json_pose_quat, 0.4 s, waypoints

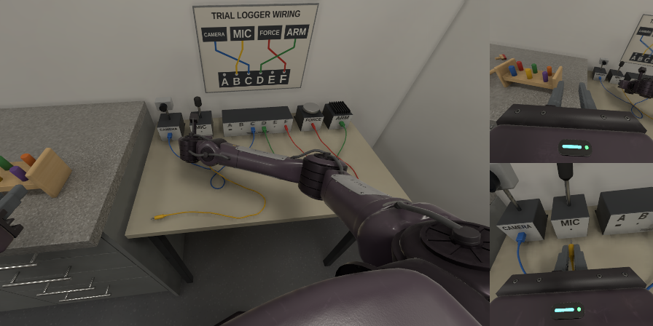R 745 -147 63, 78 -28 -55, -34 -94 0, 10. L 506 263 276, 95 -20 -23, -20 -98 1, 29. Base. Head -26 48. Camera 126 -34 595, 60 -30 -74, -44 -90 0
{"right": {"position": [0.745, -0.147, 0.063], "rotation": [0.081, 0.868, -0.152, 0.466], "gripper": 0.010}, "left": {"position": [0.506, 0.263, 0.276], "rotation": [0.068, 0.779, -0.077, 0.618], "gripper": 0.029}, "base": [0.000, 0.000, 0.000], "head": [-0.459, 0.831]}

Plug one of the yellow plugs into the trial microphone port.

{"right": {"position": [0.777, -0.159, 0.051], "rotation": [0.081, 0.868, -0.153, 0.466], "gripper": 0.000}, "left": {"position": [0.506, 0.262, 0.276]}, "head": [-0.457, 0.831]}
